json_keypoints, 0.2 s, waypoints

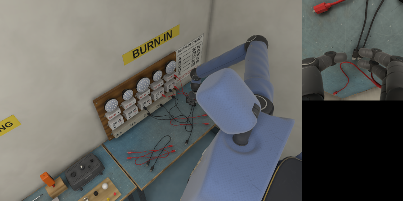R 555 -728 45, 4 -21 -98, 88 47 -7, 24, tips 0 -24 159, 15 23 160, -15 23 160. Base. Camera 8 395 1424, 47 -50 -73, -78 -61 -8
{"arm": {"points": [550.5, -703.1, 162.2, 535.6, -738.8, 46.5, 574.7, -717.9, 43.5], "thumb": [0.0, -23.8, 158.9], "index": [15.2, 22.9, 160.2], "middle": [-15.2, 23.2, 160.1]}, "base": [0.0, 0.0, 0.000]}

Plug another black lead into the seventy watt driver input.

{"arm": {"points": [545.9, -702.6, 159.5, 528.7, -727.8, 41.3, 567.5, -706.2, 39.5], "index": [15.2, 23.2, 160.4], "middle": [-15.2, 23.7, 160.5]}, "base": [-0.1, 0.0, 0.000]}
